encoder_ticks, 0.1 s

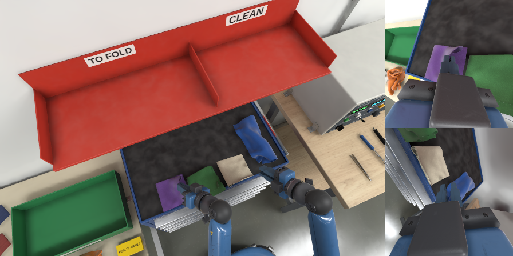R joints 2 -4 134 16 -81 -84, 522 -171 117, 75 24 -62, 66 -17 73, 13. L joints -24 9 107 -40 -82 11, 595 145 61, 68 40 -62, 9 -88 -47, 2. Torso joints 741. Base. Camera 390 156 991, 42 -14 -90, -37 -93 -2
2070,1998,3578,2227,1132,1095,13,1777,2155,3260,1588,1117,2173,2,741,0,0,2048

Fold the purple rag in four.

2070,1998,3578,2227,1132,1095,13,1754,2152,3220,1553,1133,2203,0,741,0,0,2048
